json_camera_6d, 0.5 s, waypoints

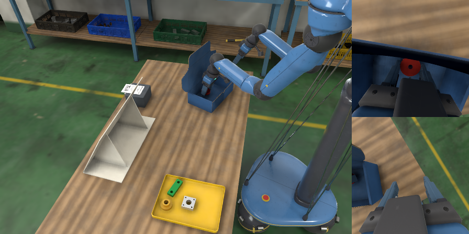R 378 -351 1673, -30 50 81, 59 -57 57, 69. L 176 -154 1599, -16 61 78, 60 -57 57, 51. Base. Camera 1027, -4 -73 -69
{"right": {"position": [0.378, -0.351, 1.673], "rotation": [-0.746, -0.655, 0.120, 0.592, -0.570, 0.570], "gripper": 0.069}, "left": {"position": [0.176, -0.154, 1.599], "rotation": [-0.785, -0.553, 0.278, 0.599, -0.565, 0.568], "gripper": 0.051}, "base": [0.000, 0.000, 0.000]}

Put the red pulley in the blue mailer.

{"right": {"position": [0.378, -0.351, 1.673], "rotation": [-0.746, -0.655, 0.119, 0.592, -0.570, 0.570], "gripper": 0.069}, "left": {"position": [0.177, -0.144, 1.608], "rotation": [-0.788, -0.551, 0.276, 0.596, -0.566, 0.569], "gripper": 0.065}, "base": [0.000, 0.000, -0.001]}
